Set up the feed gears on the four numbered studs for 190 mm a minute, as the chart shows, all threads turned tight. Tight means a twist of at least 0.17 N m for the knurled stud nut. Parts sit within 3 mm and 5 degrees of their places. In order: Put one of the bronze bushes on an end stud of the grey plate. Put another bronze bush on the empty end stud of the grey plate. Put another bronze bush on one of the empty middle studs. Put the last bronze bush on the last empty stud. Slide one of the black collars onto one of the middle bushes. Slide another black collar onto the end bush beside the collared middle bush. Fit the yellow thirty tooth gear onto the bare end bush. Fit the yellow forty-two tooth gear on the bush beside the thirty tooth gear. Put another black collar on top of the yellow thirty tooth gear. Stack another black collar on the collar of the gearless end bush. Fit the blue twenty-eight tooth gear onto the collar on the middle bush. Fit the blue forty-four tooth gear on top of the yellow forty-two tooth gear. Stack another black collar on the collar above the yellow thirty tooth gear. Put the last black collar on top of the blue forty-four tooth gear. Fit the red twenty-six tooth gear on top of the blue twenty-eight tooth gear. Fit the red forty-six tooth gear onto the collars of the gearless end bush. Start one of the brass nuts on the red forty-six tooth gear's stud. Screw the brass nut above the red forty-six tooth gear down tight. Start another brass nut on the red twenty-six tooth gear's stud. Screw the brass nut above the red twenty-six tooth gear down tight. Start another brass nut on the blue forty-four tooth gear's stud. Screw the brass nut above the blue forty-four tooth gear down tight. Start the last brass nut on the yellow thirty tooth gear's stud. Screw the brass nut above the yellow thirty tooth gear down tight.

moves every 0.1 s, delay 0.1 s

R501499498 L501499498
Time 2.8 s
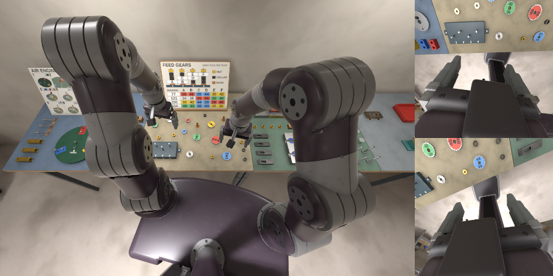C560 R530654330500600500597500478094e541541290 L456648349500600499597500477094e458536306 E513561

R501502498 L501501498
R500508499e500509500 L500508499e500509500
R500516499e500518499 L500516499e500518499
R500523498e500523500 L500523499e500523500
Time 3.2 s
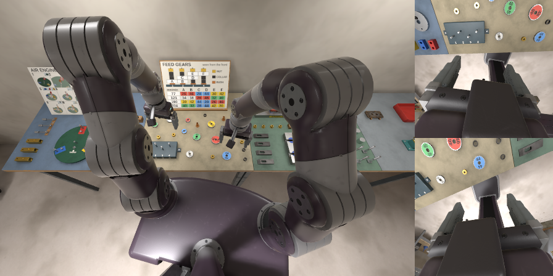C560 R529654330500600500597500478094e541541290 L456649349500600499597500477094e458535306 E513561

R501527498e499525503 L501526499e500524504
R501526499e499524503 L501525498e500523503
R501522499e500522501 L501522498e500522500
R500520499e500521499 L500520498e500521499
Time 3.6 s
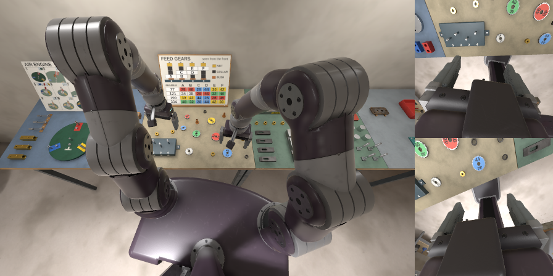C561 R530656330500600500597500478094e541541291 L456650349500600499597499477094e458535307 E513561

R500519498e500521499 L500519498e500521499
R500516499e501519498 L500517499e500520498
R501511499e501515496 L501511500e501516495
R501504499 L501503499e501507496
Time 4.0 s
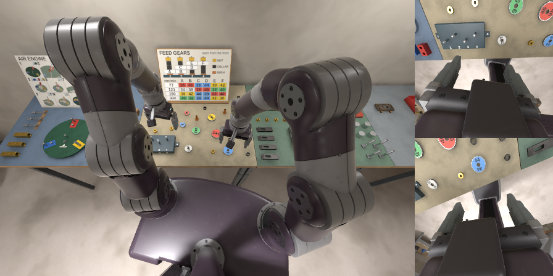C560 R529655330500600500597500478094e541541291 L456649349500600499597499477094e458535306 E513561

hold
hold
hold
hold
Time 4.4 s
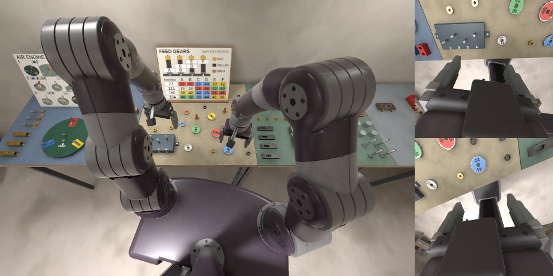C560 R530654330500600500597500478094e541541290 L456648349500600499597500477094e458536305 E513561

B500500501
B501500506
B502500512
B503499520
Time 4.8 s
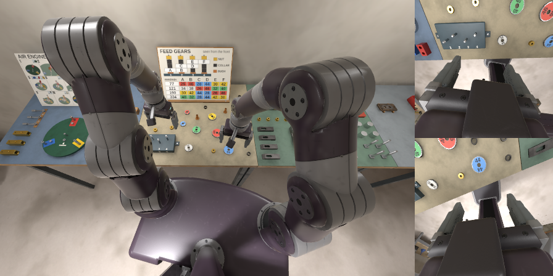C560 R530654330500600500597500478094e541541290 L456648349500600499597500477094e458536306 E513561

B504499527
B506499534
B507500540
B508499547
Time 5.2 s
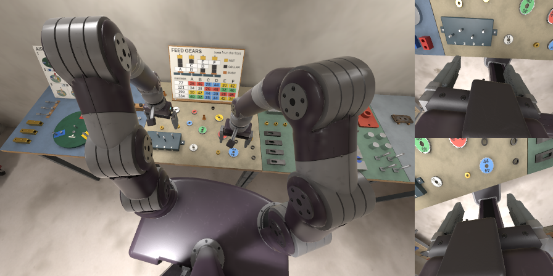C560 R530654330500600500597500478094e541541289 L456648349500600499597500477094e459536306 E513561

B509499553
B510499558
B510499563
B511499568
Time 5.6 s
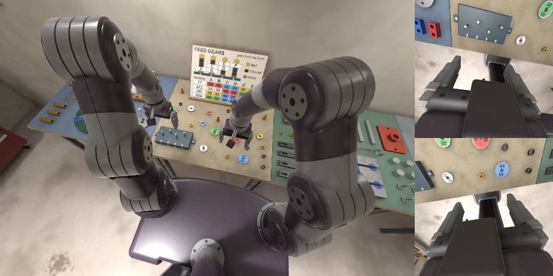C560 R530654330500600500597500478094e542541289 L456648349500600499597500477094e459536306 E513561

B512499573
B513499577
B513499580
B514499582
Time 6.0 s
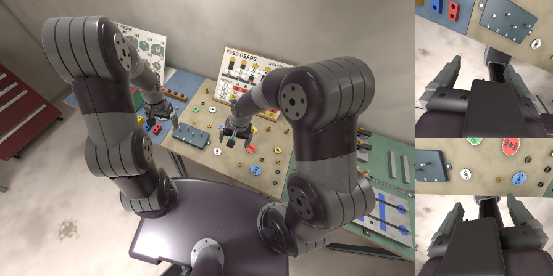C560 R530654330500600500597500478094e542541288 L456648349500600499597499477094e460536306 E513561

B514499585
B514499587
B514499587
B515499587
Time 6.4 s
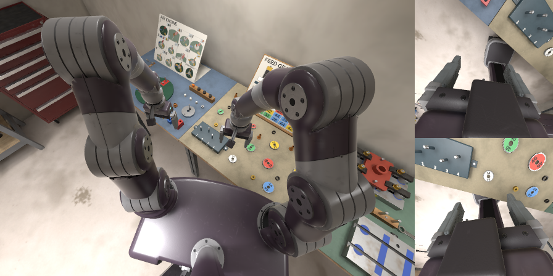C561 R529654330500600500597500478094e542541288 L456648349500600499597499477094e460536306 E513561

B515499587
B515499587
B514499586
B514499584
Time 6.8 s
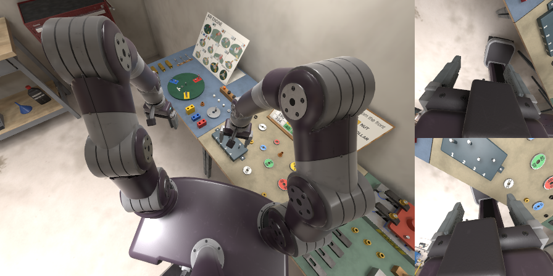C561 R530654330500600500597500478094e542541288 L456648349500600499597499477094e460536306 E513561

B513499581
B513499577
B512499573
B511499570
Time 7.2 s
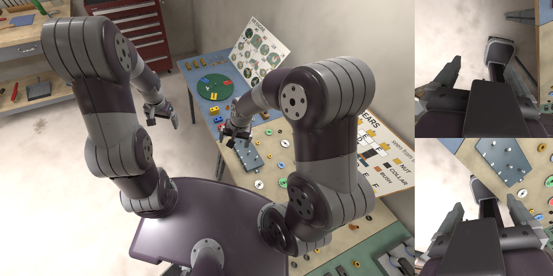C560 R530654330500600500597500478094e542541288 L456648349500600499597499477094e460536306 E513561

B510499565
B510499560
B509499554
B508499549
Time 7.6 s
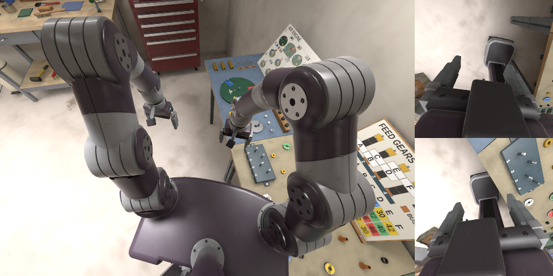C560 R530654330500600500597500478094e542541289 L456648349500600499597499477094e459536306 E513561

B507499542
B506499536
B505499529
B504500522
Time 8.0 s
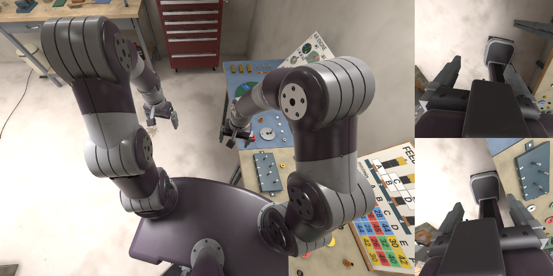C561 R530654330500600500597500478094e541541289 L456648349500600499597499477094e459536306 E513561

B503500515
B501500508
hold
hold
